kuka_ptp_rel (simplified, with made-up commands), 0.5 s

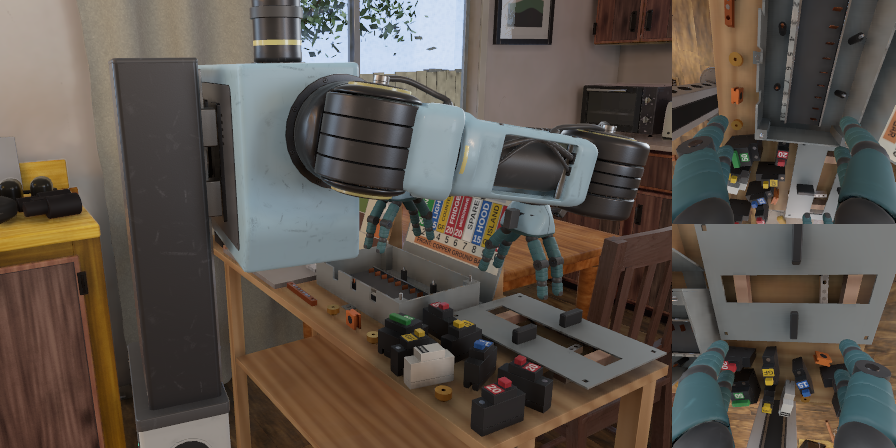R joints 79 8 -87 74 -96 87 -35, 478 35 140, -6 6 -100, 18 -98 -7, 112, tips 19 -66 131, 19 66 131, -19 66 131, -19 -66 131. L joints 104 73 -113 132 -94 80 74, 360 253 162, 0 0 -100, 96 27 0, 112, tips 19 66 131, 19 -66 131, -19 -66 131, -19 66 131. Torso joints 741. Base. Camera -160 -743 497, 35 90 -26, 93 -36 -2

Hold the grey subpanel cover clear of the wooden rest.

R: PTP_REL {A1 0.69, A2 -0.92, A3 -1.42, A4 -0.99, A5 -1.29, A6 -0.03, A7 0.39}
